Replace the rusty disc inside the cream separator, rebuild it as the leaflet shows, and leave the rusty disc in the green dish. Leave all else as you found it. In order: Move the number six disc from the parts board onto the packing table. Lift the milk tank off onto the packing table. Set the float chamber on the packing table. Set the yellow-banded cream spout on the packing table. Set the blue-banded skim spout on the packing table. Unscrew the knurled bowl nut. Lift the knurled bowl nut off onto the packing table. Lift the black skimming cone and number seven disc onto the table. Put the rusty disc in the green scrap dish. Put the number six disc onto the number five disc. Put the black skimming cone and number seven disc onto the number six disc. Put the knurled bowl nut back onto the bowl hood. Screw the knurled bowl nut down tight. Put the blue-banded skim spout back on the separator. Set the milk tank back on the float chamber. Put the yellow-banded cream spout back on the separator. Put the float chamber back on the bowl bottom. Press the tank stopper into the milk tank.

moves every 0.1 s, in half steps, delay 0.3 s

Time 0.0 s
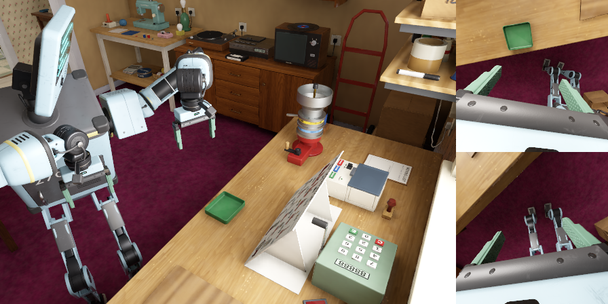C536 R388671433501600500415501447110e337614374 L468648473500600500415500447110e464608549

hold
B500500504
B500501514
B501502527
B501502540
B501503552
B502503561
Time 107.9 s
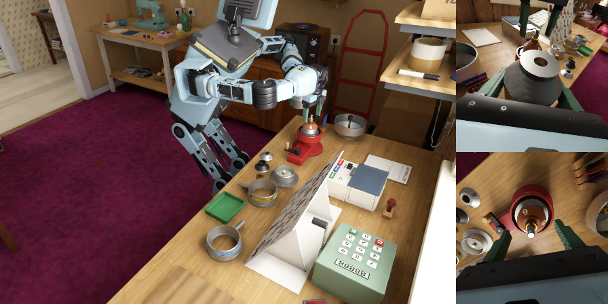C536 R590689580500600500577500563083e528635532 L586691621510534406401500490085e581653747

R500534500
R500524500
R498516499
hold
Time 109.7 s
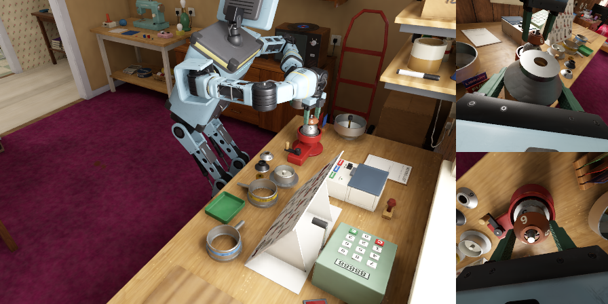C536 R589690580501600500577499563065e528635531 L586691621509534406401500490085e581654747

R432466431
R422478423
R420486422e417496436
R421490420e411496440
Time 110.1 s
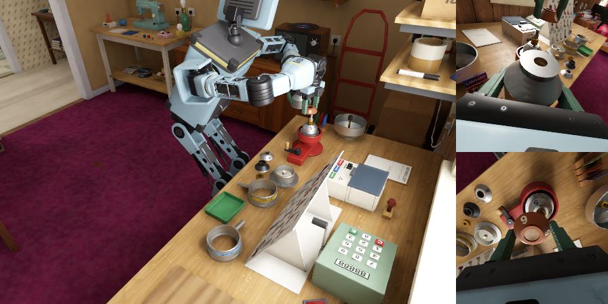C536 R583676573501600500577499563065e522628525 L586691621510533406401500490085e581653747

R421494420e406506444
R418498421e403508452
R418504421
R421504420
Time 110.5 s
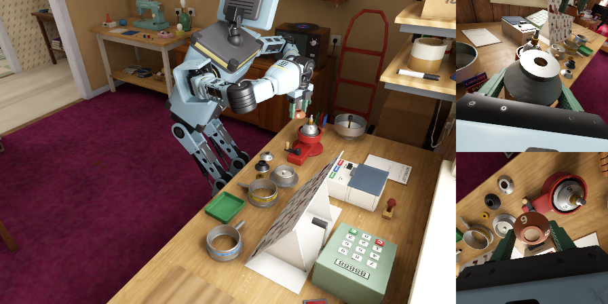C536 R567672556501600500577499563065e504628511 L586691621509534406401500490085e581653747

R421504420
R420508422501502503500
R420510422
R422512423e397516497
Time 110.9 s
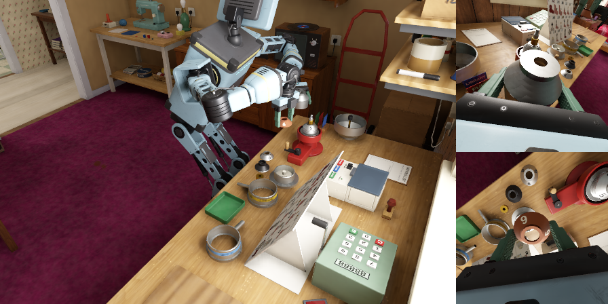C536 R549672539501600500577499563065e482631501 L586691621510534406401500490085e581653747

R422514423e399514502
R422516423e403516508
R422518423
R422522423
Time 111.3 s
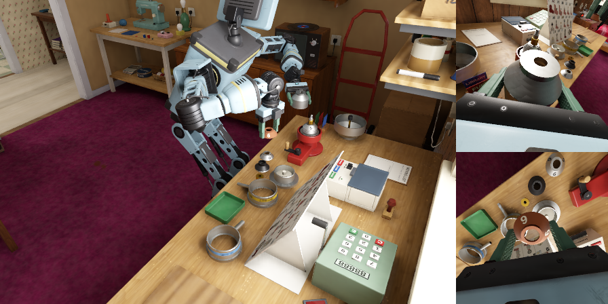C536 R532674521500600501578500563065e459635498 L586691621509534406401500490085e581653747

R425524422500500500500
R424528424
R426532425
R427538427
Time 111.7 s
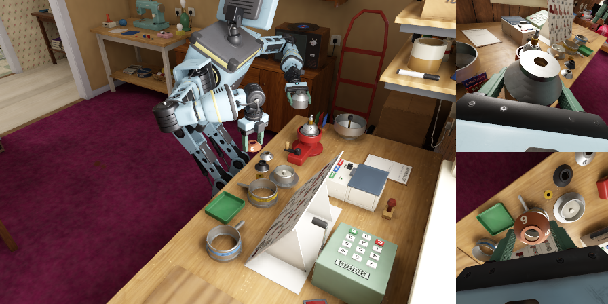C536 R515678504500600500578500563065e439639501 L586691621510534406401500490085e581653747

R428546430
R435558437e458510521
R449570447e470510515
R470582470e483508508
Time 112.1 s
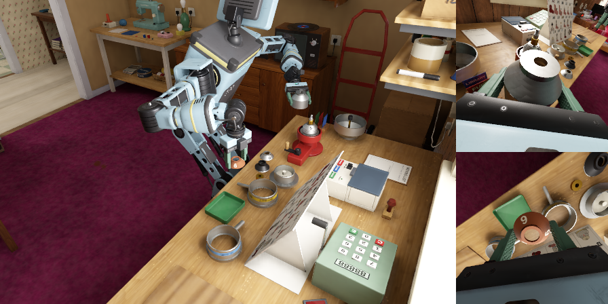C536 R499685487500600501578500563065e425641507 L586691621510534406401500490085e581653747

R488586488e495502502
R496572498e503502497
R500550500e504500495
R502526501e503500497
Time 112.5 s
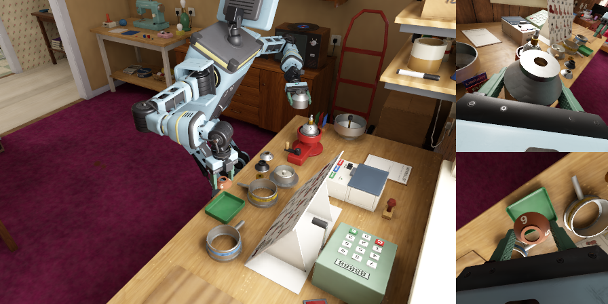C536 R488700476500600500578500563065e418643510 L586691620510534406401500490085e581654747

R502508501e501500498
Re498500499
hold
R500502500
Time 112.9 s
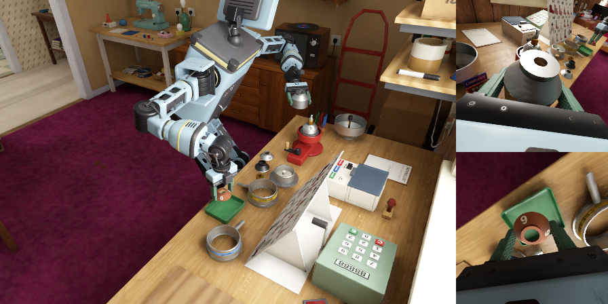C536 R488712476500600500578500563065e419643510 L586691621510534406401500490085e581653747

R503514497
R509526495500502500500
R509536493
R506542496500502500500
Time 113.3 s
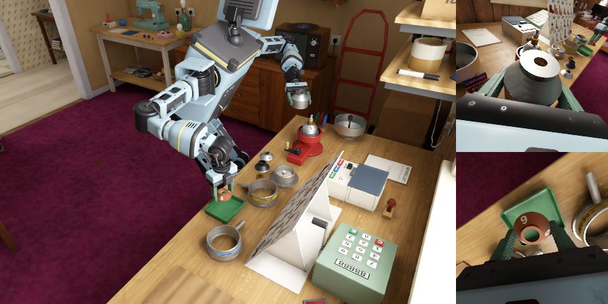C536 R488712476500600500578500563065e419643510 L586691621510534406401500490085e581654747

R503540499
R500534500
R500532500
R500530500
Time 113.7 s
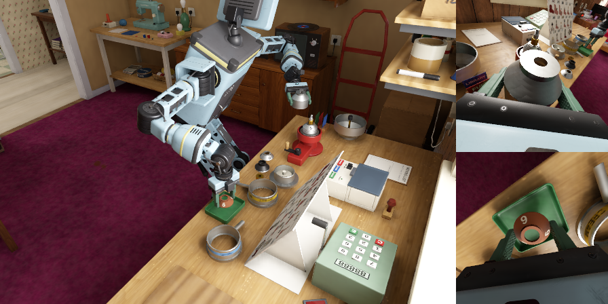C536 R489721475500600501579500562065e422644508 L586691621510534406401500490085e581654747

R500522500
R498516499500500500513
R500508500
hold
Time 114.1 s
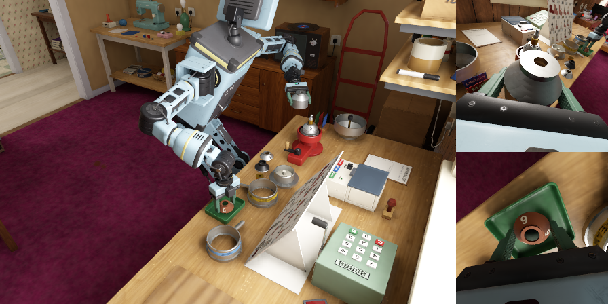C536 R490727475500600500579500562065e424644507 L586691621510534406401500490085e581654747

R500500500
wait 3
R500476500
R501452503500500500505
R510440517
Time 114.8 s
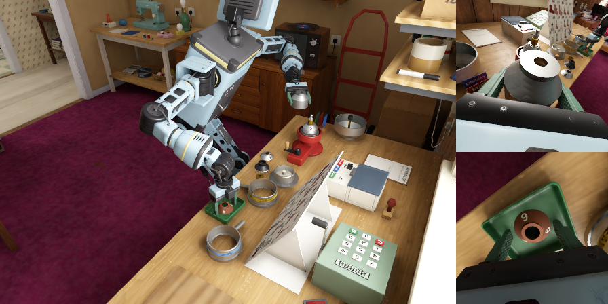C536 R489729475500600500579500562078e425644506 L586691621510534406401500490085e581654747

R521440537
R535448561
R546462581
R551474589
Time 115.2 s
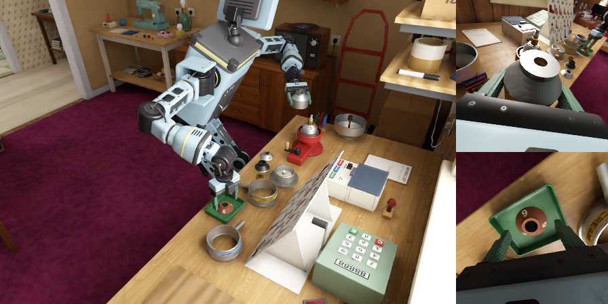C536 R490721476500600500579500562083e423643507 L586691621510534406401500490085e581654747

R552482592500498500500
R553488595
R554494593
R554498593
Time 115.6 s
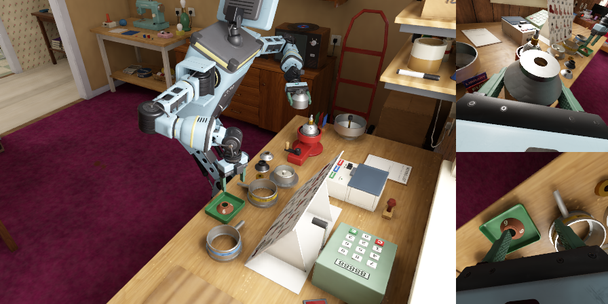C536 R499712492500600500579500562083e424643507 L586691621510534406401500490085e581654747

R553500595e569500475
R551502594e577496477
R552504592e591494480
R552508592e600504486
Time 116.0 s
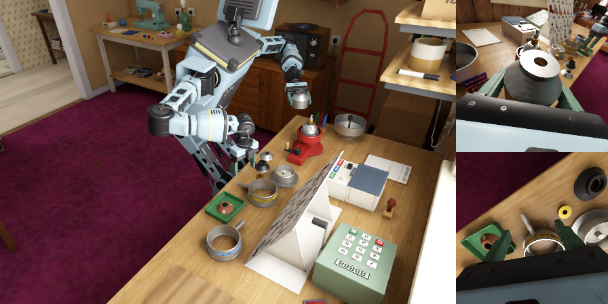C536 R511710513500600500578500562083e434644502 L586691621510534406401500490085e581654747

R554510593500498500500e608508492
R553516595e616510500
R552518592e615508506
R550520587
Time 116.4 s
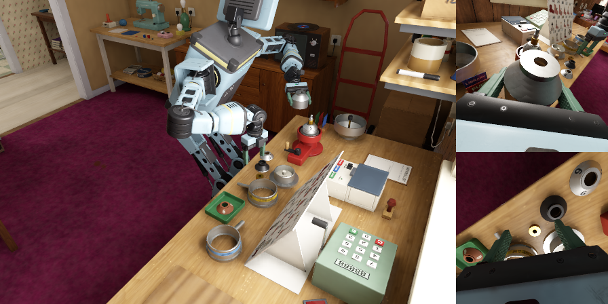C536 R522711533500600500578500562083e454643498 L586691621510534406401500490085e581653747

R546526581
R533530560
R520526535
R510516513
